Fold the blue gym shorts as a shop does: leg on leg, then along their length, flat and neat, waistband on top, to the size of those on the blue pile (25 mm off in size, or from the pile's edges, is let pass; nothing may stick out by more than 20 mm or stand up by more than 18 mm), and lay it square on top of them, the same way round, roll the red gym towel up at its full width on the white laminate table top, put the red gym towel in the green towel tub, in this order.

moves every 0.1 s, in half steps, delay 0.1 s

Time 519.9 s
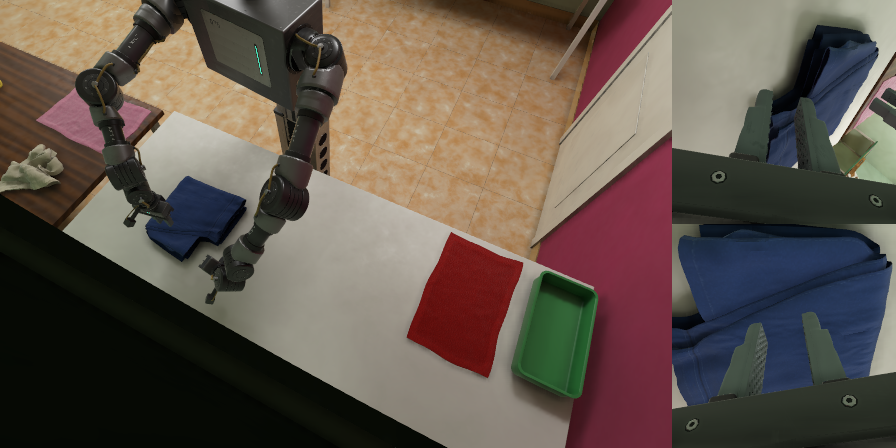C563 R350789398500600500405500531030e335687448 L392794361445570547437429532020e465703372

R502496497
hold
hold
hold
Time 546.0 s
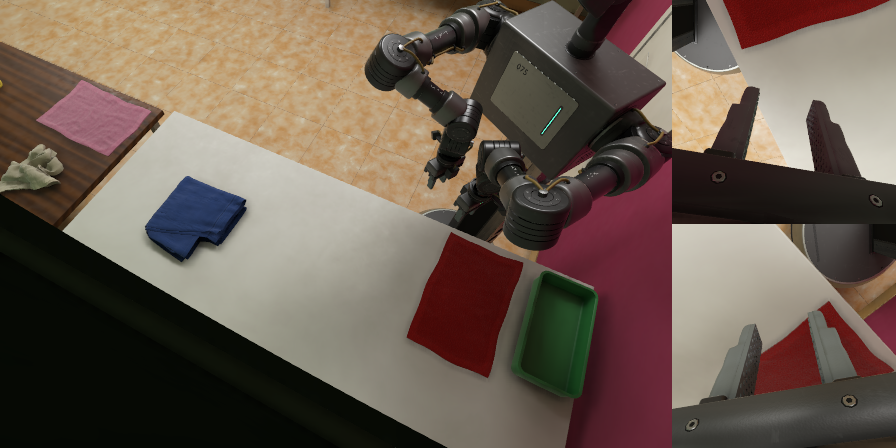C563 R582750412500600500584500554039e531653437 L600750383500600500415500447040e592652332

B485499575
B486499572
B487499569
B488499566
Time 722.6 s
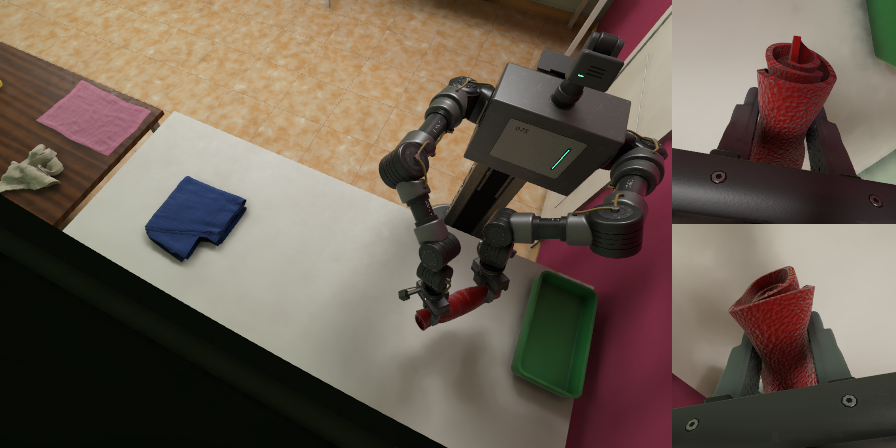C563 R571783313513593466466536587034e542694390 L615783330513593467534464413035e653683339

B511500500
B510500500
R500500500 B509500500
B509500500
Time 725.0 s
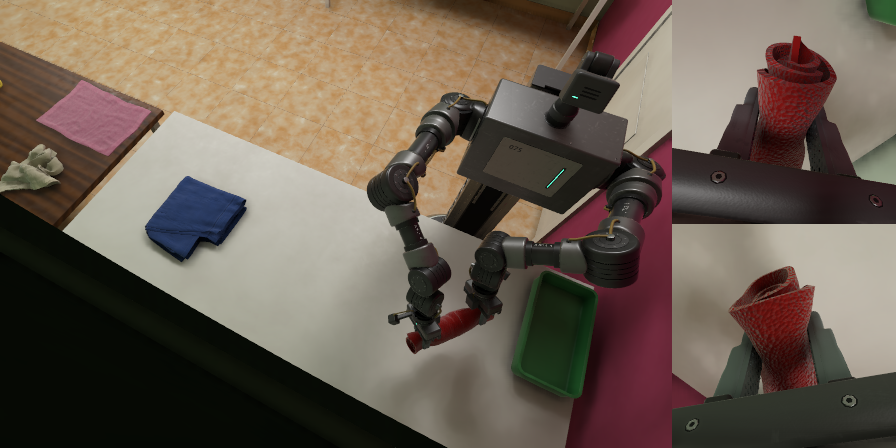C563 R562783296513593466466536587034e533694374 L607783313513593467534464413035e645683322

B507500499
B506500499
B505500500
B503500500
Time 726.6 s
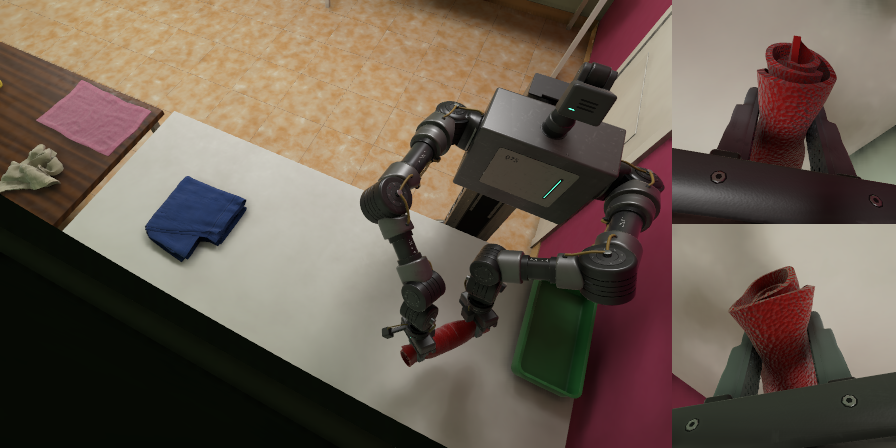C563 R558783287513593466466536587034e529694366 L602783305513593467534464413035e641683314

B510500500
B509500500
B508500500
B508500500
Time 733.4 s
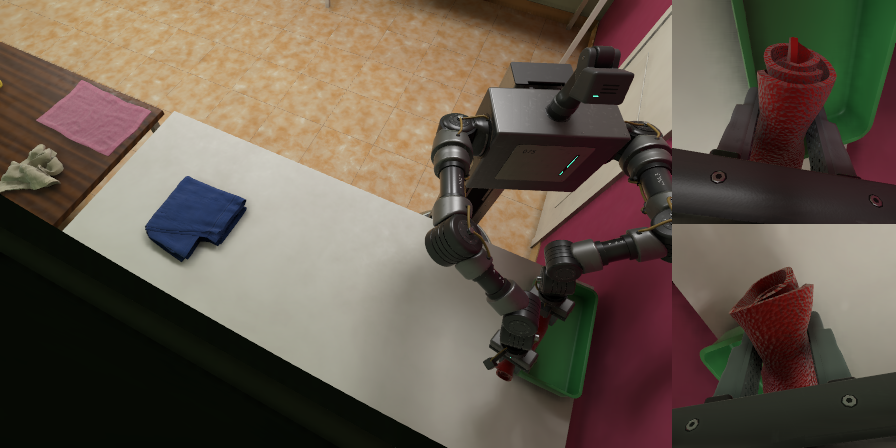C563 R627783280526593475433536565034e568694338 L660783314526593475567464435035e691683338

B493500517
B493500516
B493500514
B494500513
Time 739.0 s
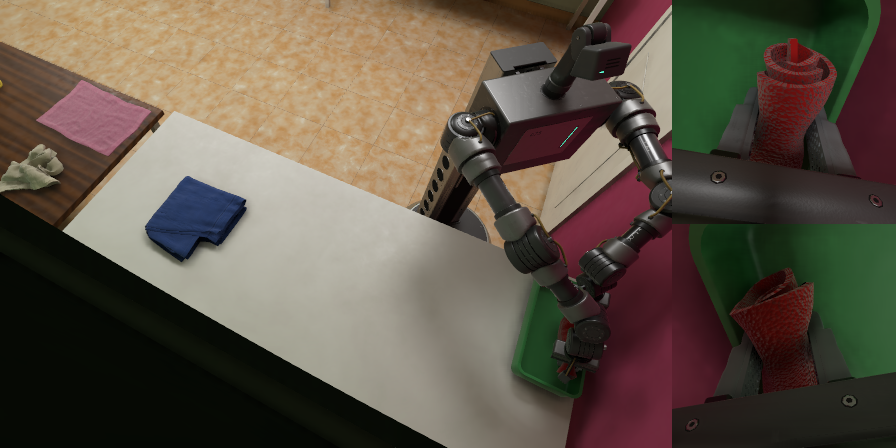C563 R678802281529594485415533542034e623715341 L699802324529595486585468458035e716702368

L500500500
hold
hold
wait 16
R498514501499500498500 L499514502499500498500
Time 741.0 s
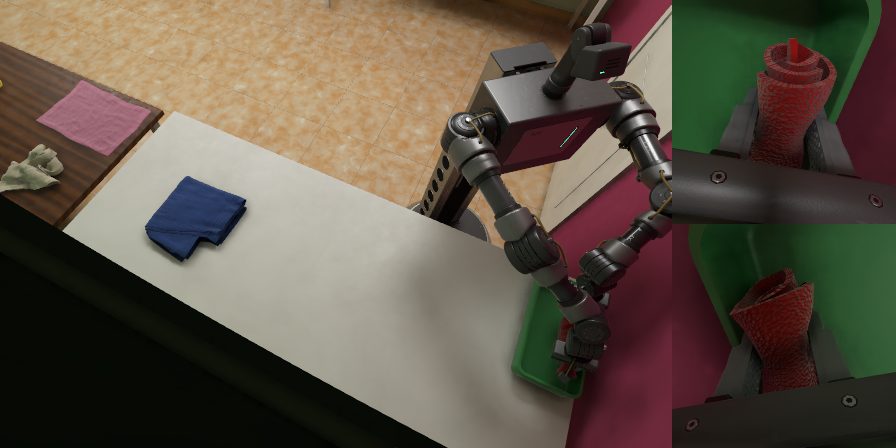C563 R678802281529594485415533542034e623715341 L699802324529595486585468458035e716702368

R495530503 L497530503499500496500
R490538506499500496500 L490536506497500495500
R485534509497500495500 L484532506497500495500
R479528511 L479528511
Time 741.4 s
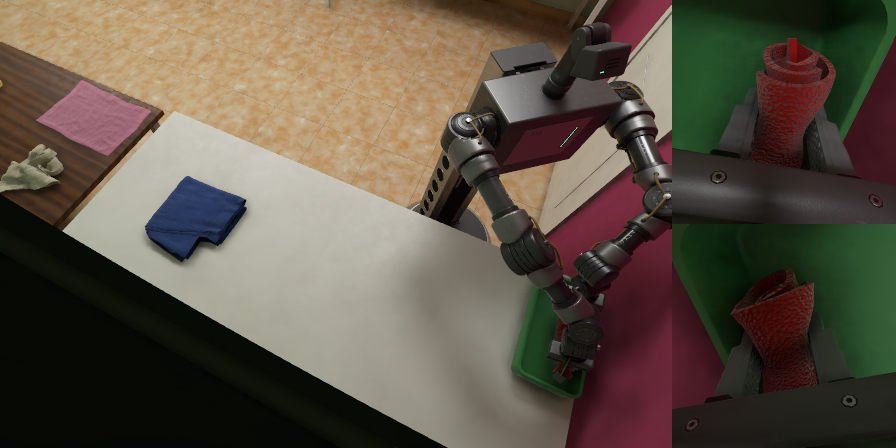C563 R677808282531594485416535542034e618718340 L698807325531594484584465458035e713708368

R476522512 L476524512e489536501
R476518512501500502500 L476520514501500502500
R478516513503500505500 L478518513503500505500
R485512509 L485510509
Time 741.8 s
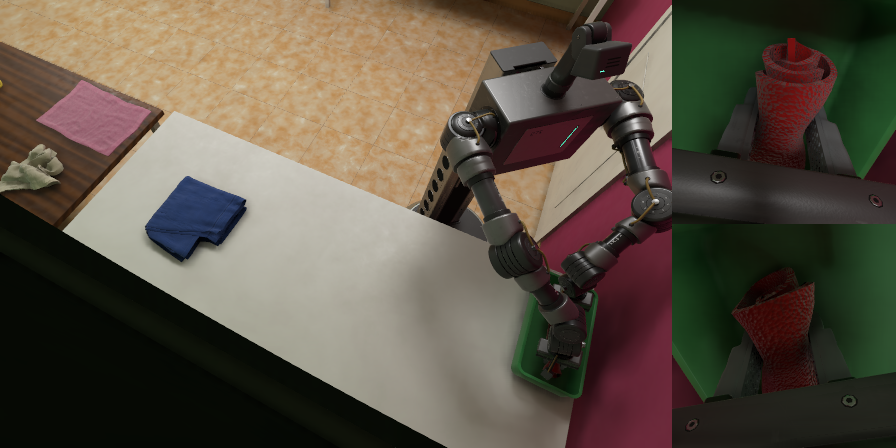C563 R673811284532593484416536542034e614719339 L694811327532594484584465458035e711712368

L493504504
hold
hold
hold
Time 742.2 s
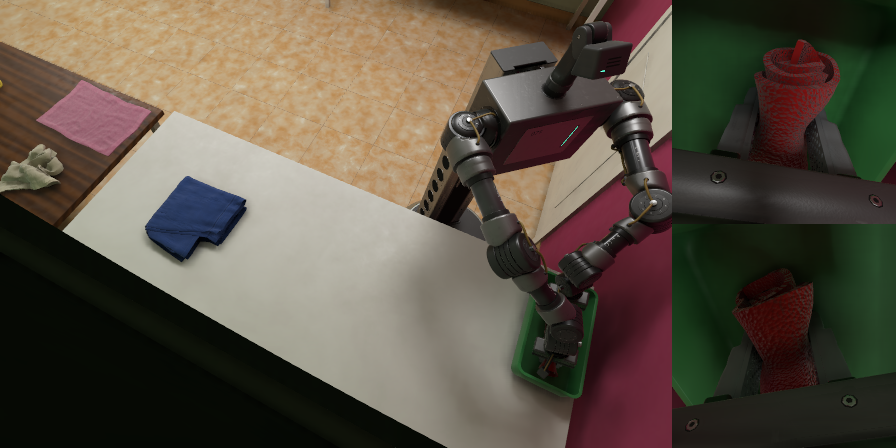C563 R671813285530594485416534542035e613719339 L692813328531594485584466458036e710713369

R498498499503500505519 L500498500502500507519
R498496501506500510538 L498496501504500509538
R498496501505500512500 L498496501505500512500
R499496502504500509540 L499496502506500510540
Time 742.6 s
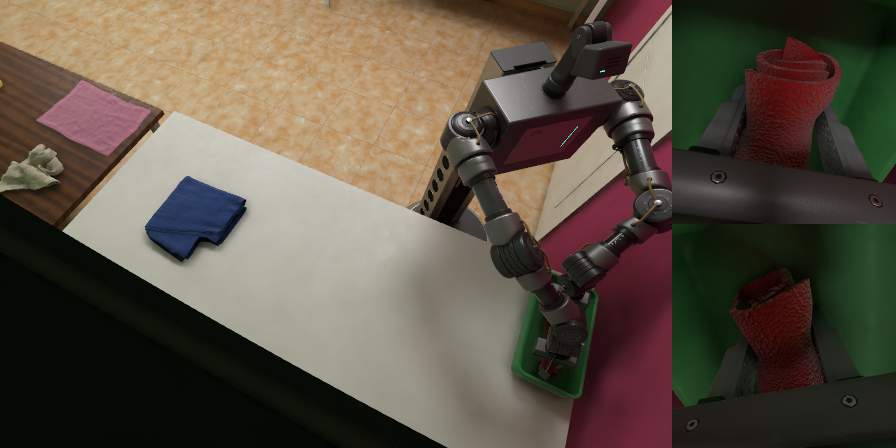C563 R670813285526596487414529543055e617719340 L692812328526596487586471457067e714713368

R498494501504500509536 L500494500504500509500
R498492501504500509532 L498494501504500507521
R498488501 L498490501503500505500
R500480500501500502507 L500482502501500502504
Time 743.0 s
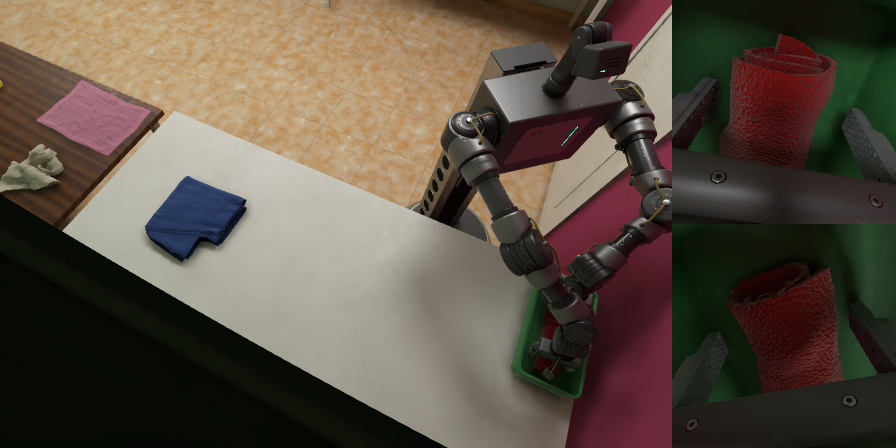C563 R670811285521597489413523544102e621719341 L691811328521597490587477456102e716712368

R498456500500500498500 L500456500498500500500
R498430501499500496500 L498428501499500498500
R493410504497500495500 L493410504499500496500e497432503
R491410510 L490410508499500496500e486424507
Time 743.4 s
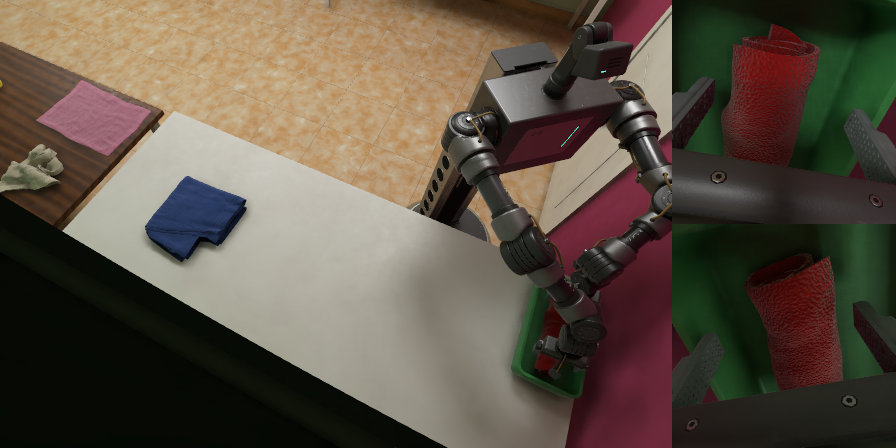C563 R669799286522597489413525543106e616708339 L691799328522597489587476456106e718702368

R492438508499500498500 L492440506499500496500
hold
L500500500
hold
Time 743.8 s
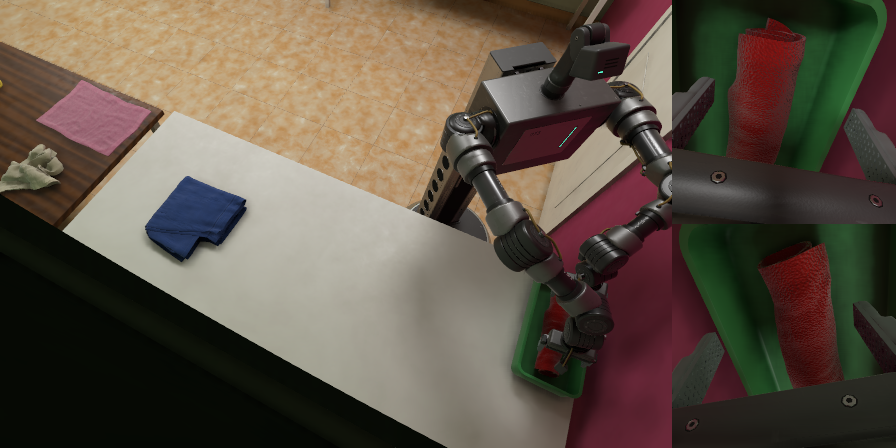C563 R668791287523596488414526543106e611702338 L690791329524597489586474457106e716695369

hold
hold
R483460516501504502504 L492460516499504502504e504456507
R467426531503508505500 L484426531501508504500e511422515
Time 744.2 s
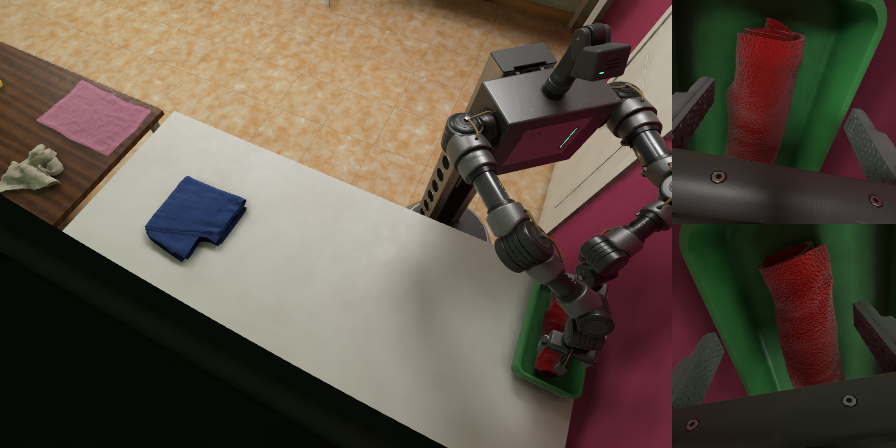C563 R668789287523597489414525544106e610701338 L689789330523597489586474456106e717693370

R455416540503510505500 L477418542502510507500e516420519
R447436546504512507500 L472436546504512507500e517448515
R443448543506514508500 L471448542506512508500e515462512
R444452539506514508500 L472452538508514508500e513464512
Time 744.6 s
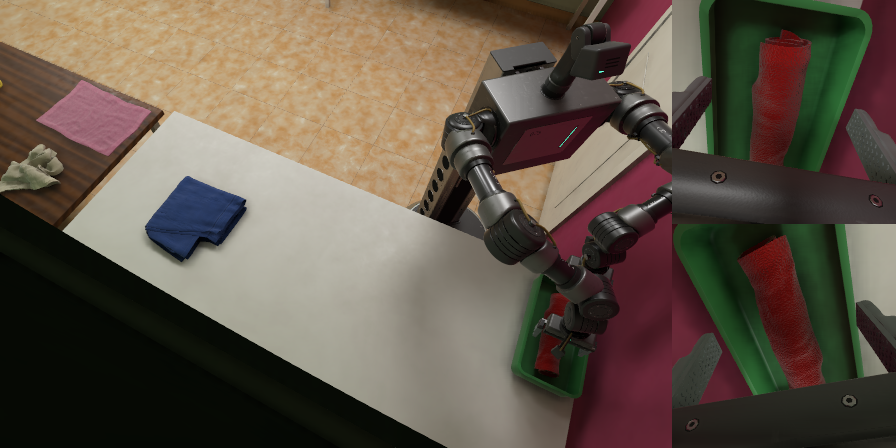C563 R657775296517598489417521552110e598688338 L684774339517598489583479448110e720680373

R444452541506512508500 L472454538508514508500e511458515
R446454542506512508500 L472454538504512507500e501448521
R463470530504508507500 L480470528503506505500e498462516
Le498482508
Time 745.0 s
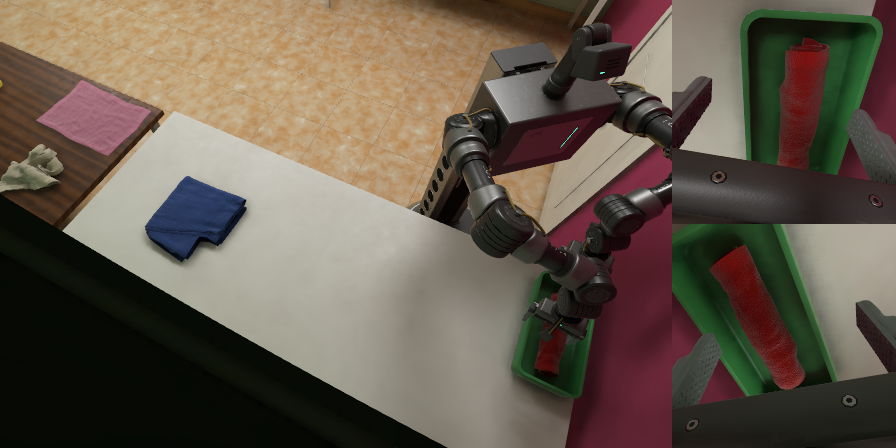C563 R648767303512599491420515559110e589681340 L679766345512599491580485441110e721673376

R500500500e501506498 L500500500
hold
hold
hold
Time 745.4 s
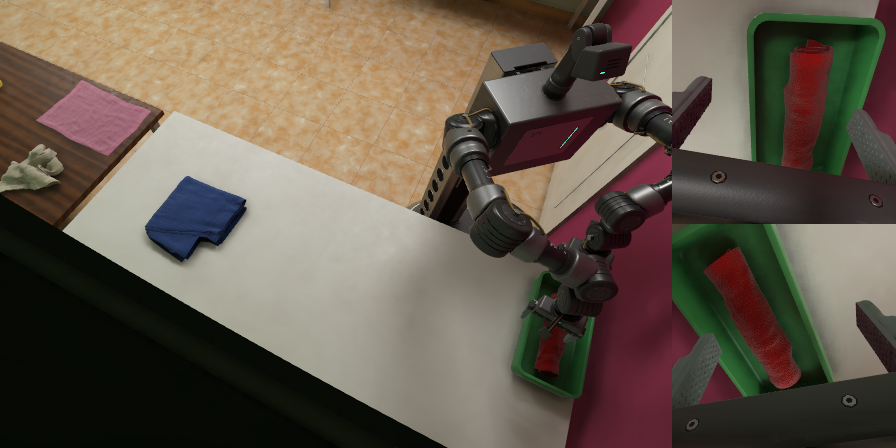C563 R647766303511599492420514559110e588681340 L679766345511599492580486441110e721671377

hold
hold
R501500502 L500500500
L500500502
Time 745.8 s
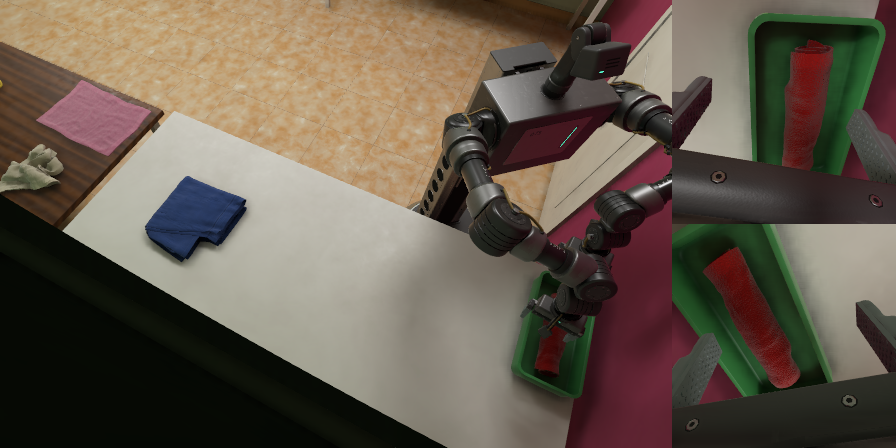C563 R647766304511599492420514559110e588681340 L679766346512599492580486441110e720671377

R500498502
hold
hold
hold
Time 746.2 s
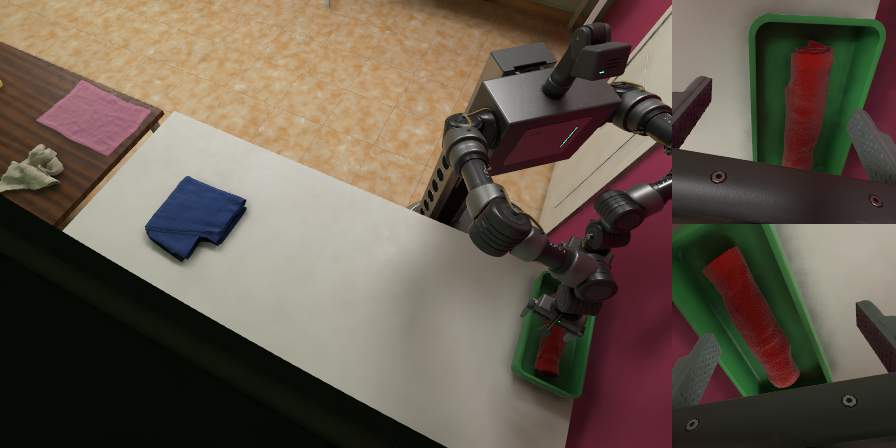C563 R647766304511599491420514559110e588681340 L679766346512599492580486441110e721671377

hold
hold
hold
hold
hold
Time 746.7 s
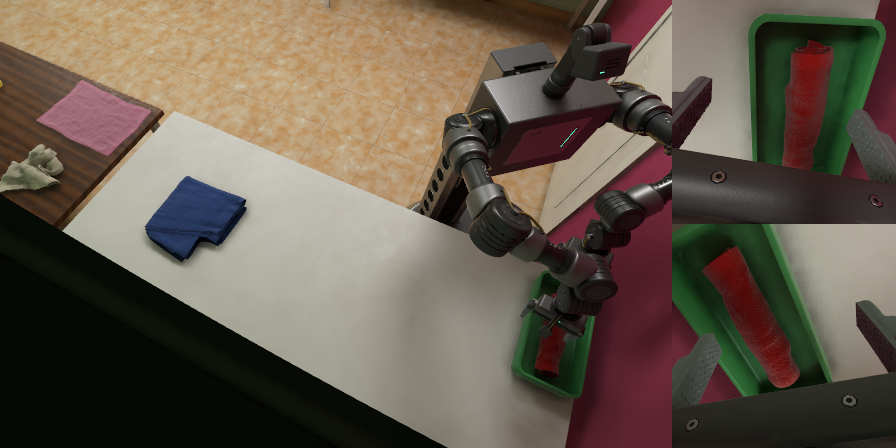C563 R647766304511599491420514559110e588681340 L679766346512599492580486441110e721671377

hold
hold
hold
hold
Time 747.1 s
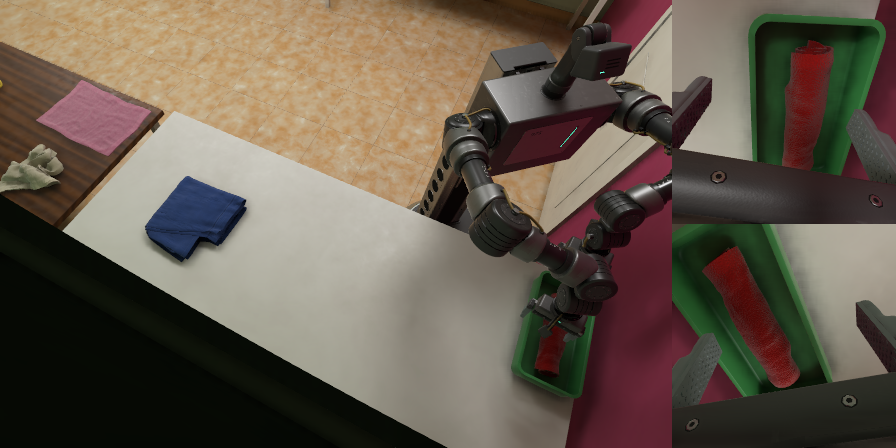C563 R647766304511599491420514559110e588681340 L679766346512599492580486441110e721671377

done
